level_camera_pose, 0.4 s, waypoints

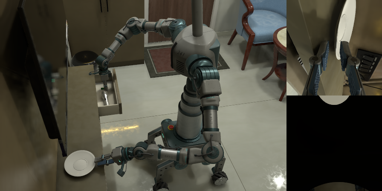R -263 1300 1533, 1 100 0, -19 0 98, 38. L -209 1150 803, -92 39 -1, -39 -92 -1, 20. Base. Camera 1319, 0 67 74, 100 0 0
R434825633501600500481500598038 L448788451408539499461408499020 B500500500

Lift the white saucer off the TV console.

L441788451408539499461408499020
